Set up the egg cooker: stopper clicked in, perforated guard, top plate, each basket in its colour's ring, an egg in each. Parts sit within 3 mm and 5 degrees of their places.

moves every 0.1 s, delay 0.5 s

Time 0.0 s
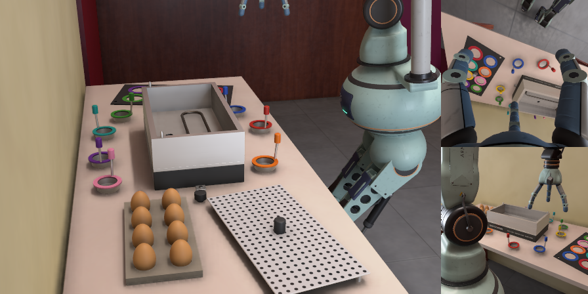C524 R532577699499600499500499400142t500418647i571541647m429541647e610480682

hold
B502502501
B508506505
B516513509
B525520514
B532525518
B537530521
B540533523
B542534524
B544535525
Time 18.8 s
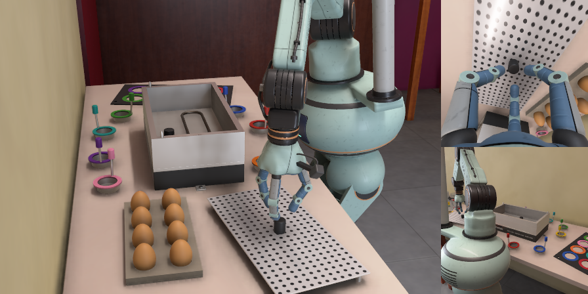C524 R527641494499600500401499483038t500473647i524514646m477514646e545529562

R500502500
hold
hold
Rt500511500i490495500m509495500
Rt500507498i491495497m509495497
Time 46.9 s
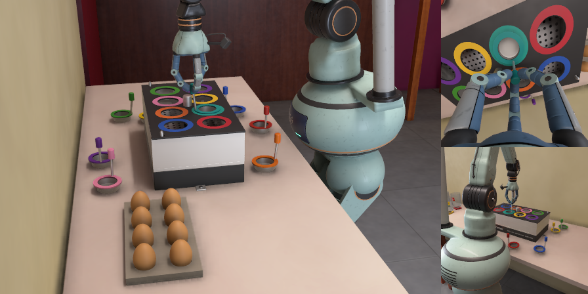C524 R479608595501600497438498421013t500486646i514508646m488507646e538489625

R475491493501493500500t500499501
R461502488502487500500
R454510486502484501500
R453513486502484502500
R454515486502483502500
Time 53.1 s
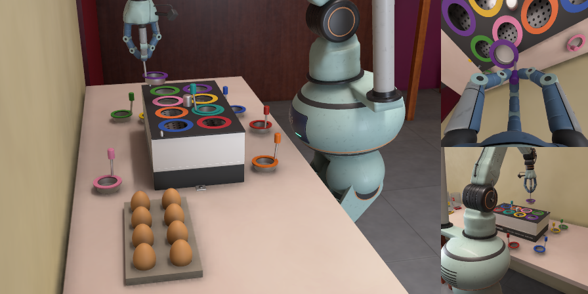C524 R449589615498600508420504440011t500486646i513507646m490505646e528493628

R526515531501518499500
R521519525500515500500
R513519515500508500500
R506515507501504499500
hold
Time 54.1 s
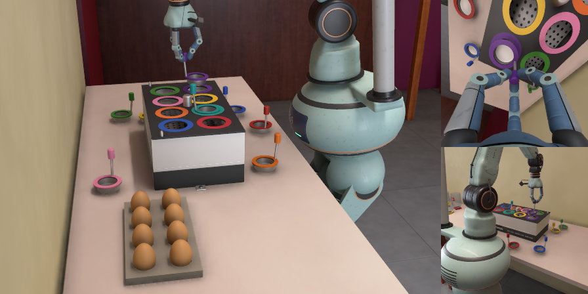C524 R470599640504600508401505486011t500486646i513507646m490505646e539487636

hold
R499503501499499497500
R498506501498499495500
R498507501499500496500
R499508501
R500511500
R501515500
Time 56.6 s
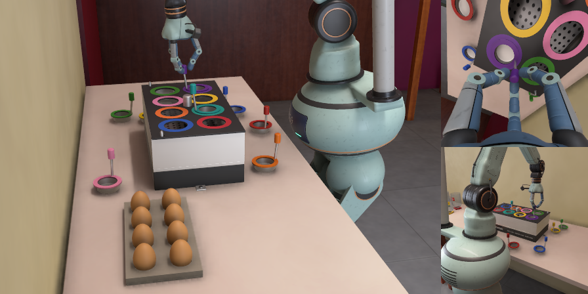C524 R470606640509599507402510485022t500480646i518509646m485508646e533490636

R478511456499501502500
R478512455498501502500
R478512456498501502500
R478513456
R478514456499501502500
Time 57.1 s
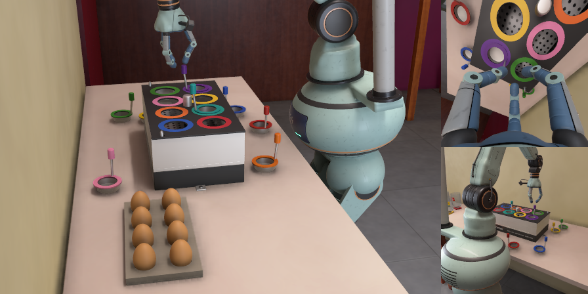C524 R463601628508600506401509485030t500478647i520512646m480512647e529492632

R477515456498501502500
R477515456498501502500
R478515457498501502500
R479516457498500502500
R478518457498500503500
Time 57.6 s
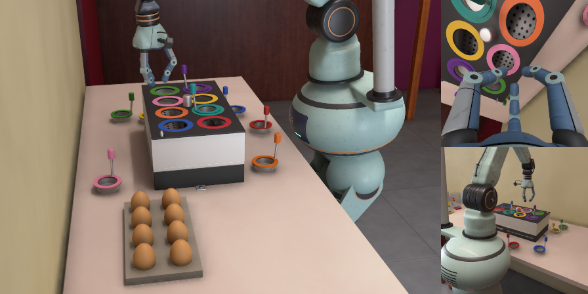C524 R451608604506600504401506487029t500478647i520512646m480512647e517502622

R478519458
R479521460499501502500
R481523463499501502500
R487520475
R493515486499500501500
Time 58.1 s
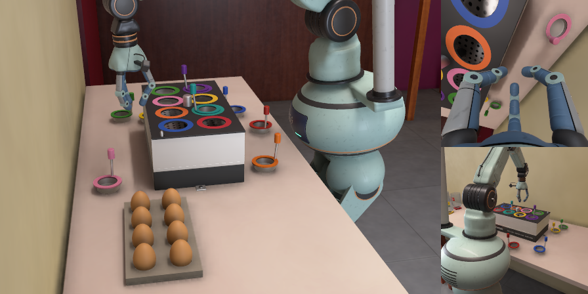C524 R439616580503600502401503488029t500478647i520512646m480512647e507517610

R497508495
R499503499499500501500
hold
hold
hold
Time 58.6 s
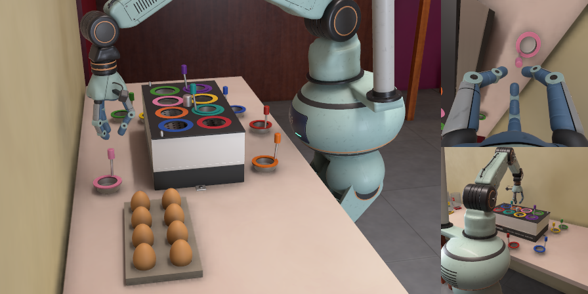C524 R429627562501600501401501489029t500478647i520512646m480512647e500534600

hold
hold
R500507501
R500514501
R500519500
R500518500
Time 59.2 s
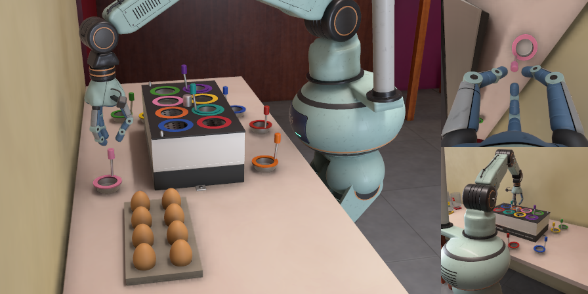C524 R429628561500600500401500489029t500478647i520512646m480512647e500534600

R500515500
R500511500
R500505500
hold
hold
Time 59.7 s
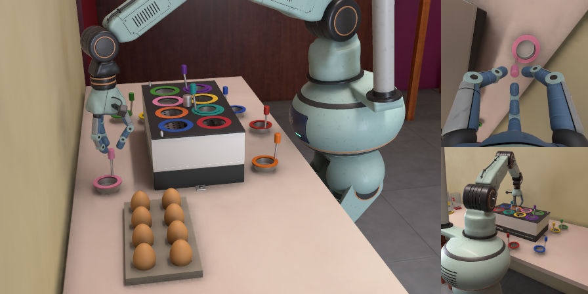C524 R429635561500600500401500489029t500478647i520512646m480512647e498538600

Rt500506500i496497500m506497500
Rt500502500i499499500m502499499
Rt500506498i492495497m509495496
Rt500505500i496498500m505497500
Rm502498501
Rt500503501i499499502m501499502
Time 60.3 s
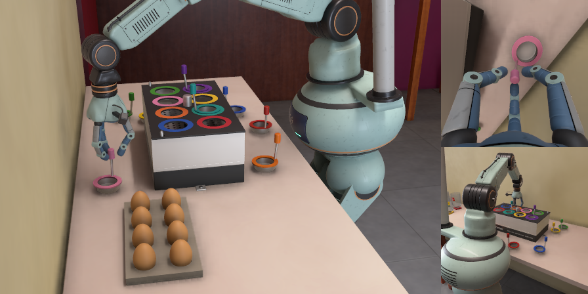C524 R429638561500600500401500489027t500479647i519511646m481511647e498539599

Rt500499500i497498500m502499500
Rt500504498i495497497m505497497
Rt500508496i490494494m510494494
Rt500511495i487493492m513493492
R500499500i488493493
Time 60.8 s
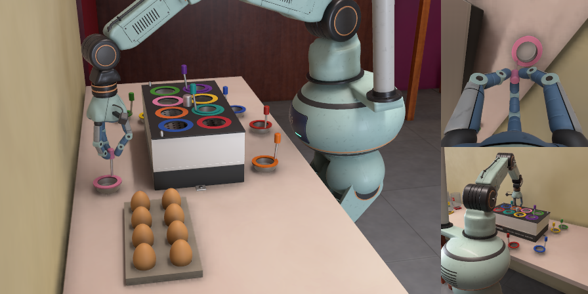C524 R429638561500600500401500489015t500485647i514508647m487508647e498539599

R500493500
R500485500500498500500
R501477501500493500500m511494494
R502472503500488500500
R502469505500485500500t500510495i487492492m513493493
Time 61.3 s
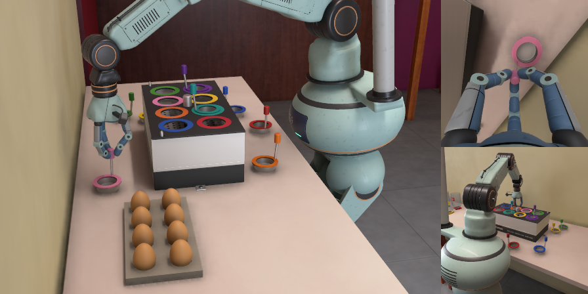C524 R429638561500600500401500489011t500487646i513507646m489506646e498539599

R502472507500483499500t500512494i485491491m515492491
R503474508500481499500t500513493i483490489m517491490
R504475509500481500500
R504475510500482500500
R505476512500482499500
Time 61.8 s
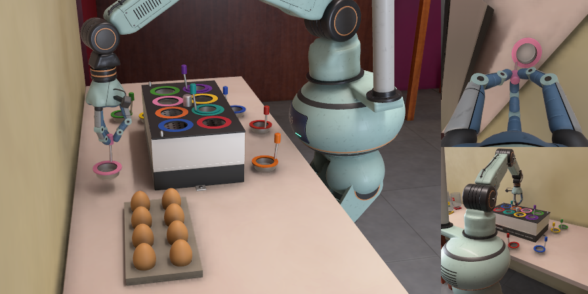C524 R429626563500600500403500474011t500487646i513507646m489506645e501532601

R506477514500482499500
R506478514500482500500
R506478515500482500500
R507479517500482500500
R507480517500482499500
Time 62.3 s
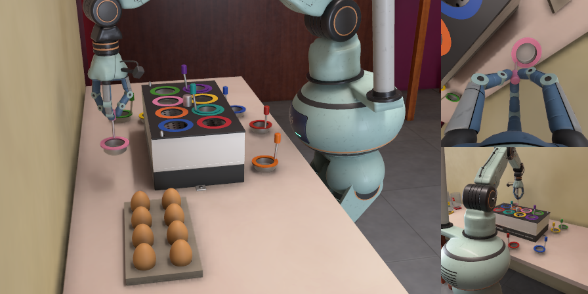C524 R432612568500600500419500442010t500487646i513507646m489506645e505522606

R508481518500482499500
R508483519501482500500
R509483520501482500500
R509485521500482499500
R509486522500482499500
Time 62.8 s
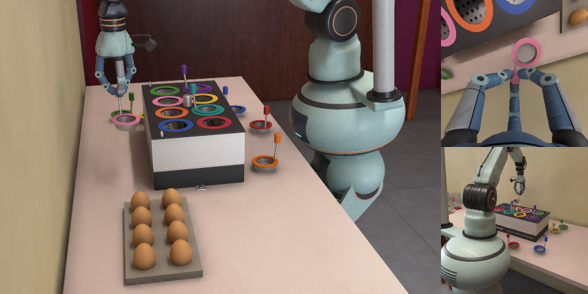C524 R435600576500600499443499418010t500487646i513507646m489506645e511512612

R509487522500482500500
R509488522500482500500
R510491524500481499500
R510493524500482499500
R510495524501482500500
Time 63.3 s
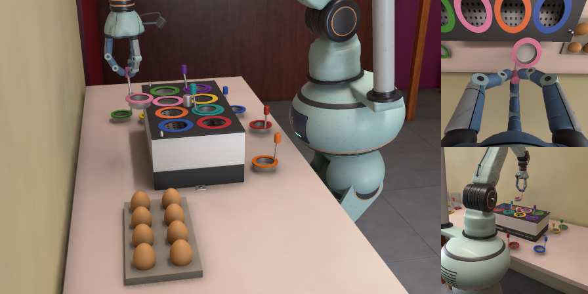C524 R440592588500600500475500403010t500487646i513507646m489506645e517503618

R511499524501482500500
R511504524500482499500t500513493m516492490
R510508523500482499500
R508515520500482500500
R506521515500483500500
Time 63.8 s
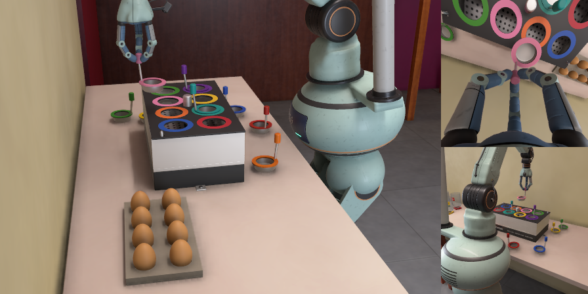C524 R446587600499600500509500400010t500487646i513507646m489506645e524496625

R504521508501488499500
R502518504501493499500
R500510501500497500500
hold
hold
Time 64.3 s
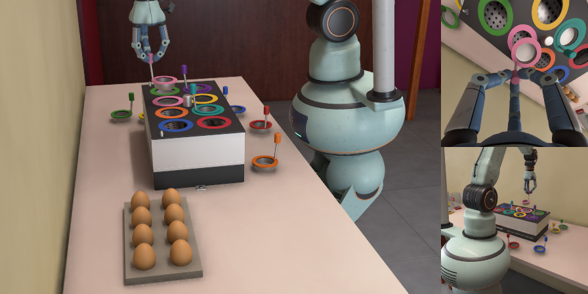C524 R451594612500600499542500409010t500487646i513507646m489507645e527494629

hold
hold
hold
hold
R499503500501500498500
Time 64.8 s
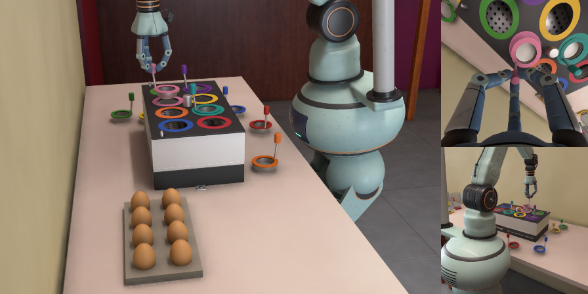C524 R451599613500600500548500412010t500487646i513507646m489507645e525495629

R498505499502500496500
R499507499
R499508499
R501511500
R501514500i482491489m516493491
R500513500
R500510500
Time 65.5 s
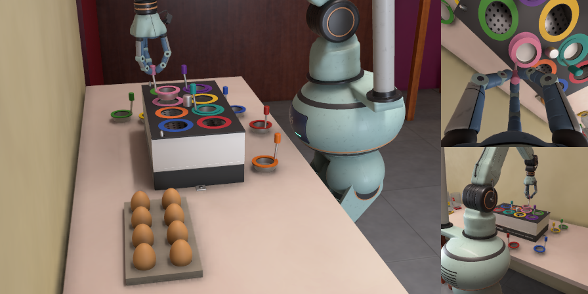C524 R450601613504600502548500412010t500487646i513507646m489507645e523497628

hold
hold
R500500500
hold
hold
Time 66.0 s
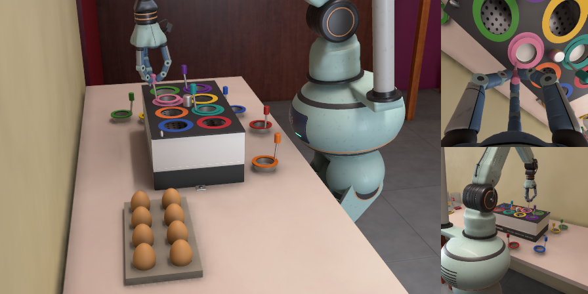C524 R451607612504600502548500412010t500488645i512508646m489507645e520499627

hold
Rt500507497i491495495m509496496
R500499500t500499500i499500500m501500500
R500498500t500498500i502501500m498501500
R500497500t500496500i503502500m497502500
R500492500t500493500i506503500m494504500
R500486501t500492500m493504500
R499481507
R498481516500501500500
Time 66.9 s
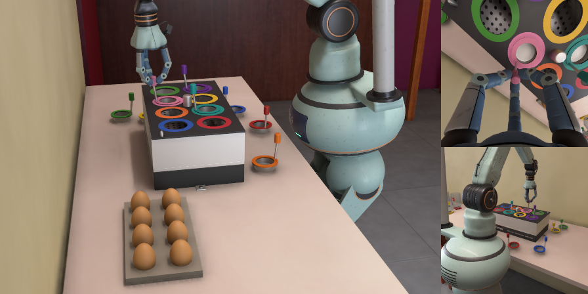C524 R451607613504600502548500412014t500486646i514509646m488508646e520499627

R497490532500504501500t500500501m499500501
R498502546500506501500t500500501
R498509552499507501500
R498513553499508501500
R498517553500508500500
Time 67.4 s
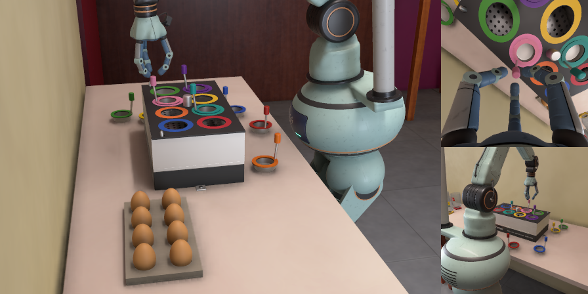C524 R450600616503600502547500412030t500477646i520512647m481512646e523496629

R498519553501508501500
R498523550501508501500
R498528546500508501500
R498535537500507501500
R499540527501506501500
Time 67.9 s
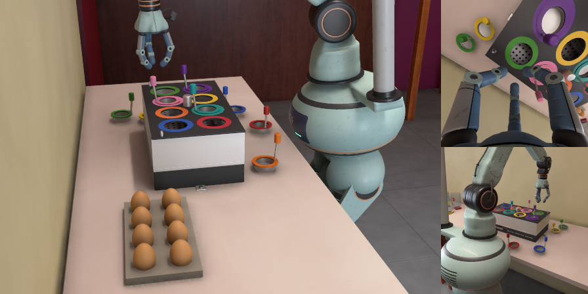C524 R449605643502600500535499406030t500477647i520512647m480512647e522497639

R500534514
R500523504
R500512500
R500504499
hold
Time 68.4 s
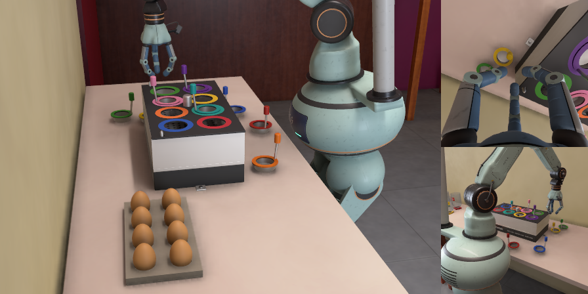C524 R448622666501600499522499402030t500477647i520512647m480511647e513504649

hold
R500499500
hold
hold
hold
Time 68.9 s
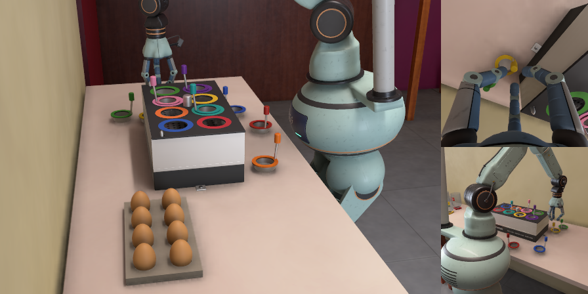C524 R448628667500600500521500402030t500477647i520512647m480511647e510507650

R499508500
R499515501
R499519501
R500518500
R501516500
R500511500
R500505500
hold
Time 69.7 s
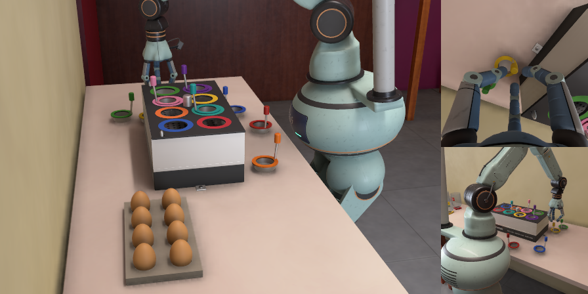C524 R448633667500600500521500402030t500477647i520512647m480511647e508510651

R500500500
hold
Rt500506500i495497500m505497500
Rt500510500i491494500
Rt500506500i494496500m505497500
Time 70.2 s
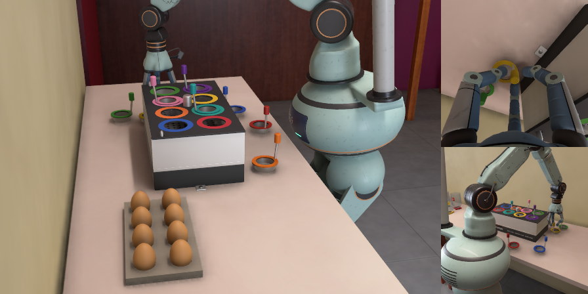C524 R448639667500600500521500402030t500477647i520512647m480511647e505513652

Rt500505500i495497500m505497500
Rt500502499i497499499m503498499
Rt500506497i493496496m507496496
R500499500t500507496i491495495m508495495
R500493500t500508496i491494494m508495495
R500484500t500509495i488493493m511494493
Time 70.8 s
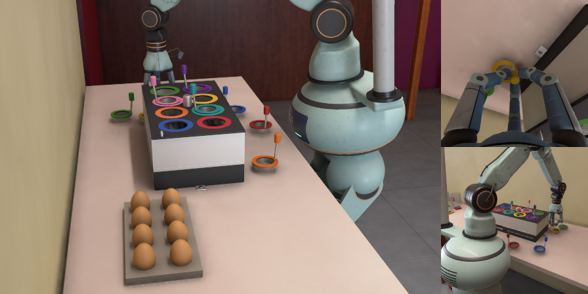C524 R448639667500600500521500402015t500485647i514508647m486508647e505513652

R500470500500502500500
R500459500500505500500t500510495i488492493m513493493
R501460499500511500500t500512495i487491492m514492492
R501468498500516500500t500513493i485490490m516491490
R501474498500518500500t500514493i484490490m517491490
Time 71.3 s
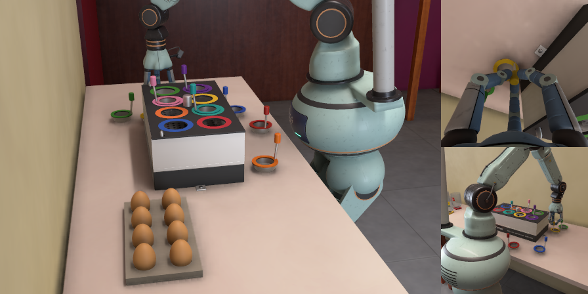C524 R448635667500600500521500402011t500487646i511507646m487507646e507511651

R501477497500518500500
R502478496500519500500t500513493
R502479496500519500500
R503480496500518500500
R503480495500518500500
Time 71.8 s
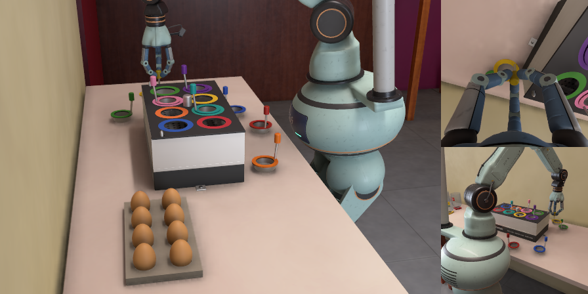C524 R449617667500600500499500400011t500487646i511507645m488507646e516502649

R503480493500519500500
R503480493500519500500
R504481493500518500500
R505480492500519500500
R505481491500519500500
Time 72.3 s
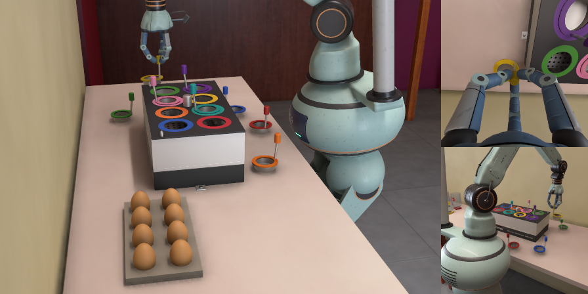C524 R450605664500600500464500407011t500487646i511507645m488507646e522497647

R505482490500519500500
R506483489500518500500
R507483488500518500500
R507484488500519500500
R507485487500519500500
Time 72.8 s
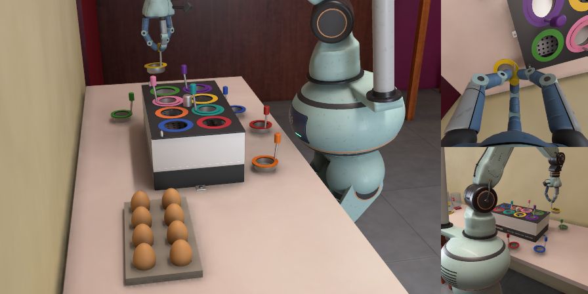C524 R452594660500600500433500426011t500487646i511507645m488507646e528493644

R507485486500519500500
R507486486500519500500
R508487485500518500500
R509488484500518500500
R509489484500519500500
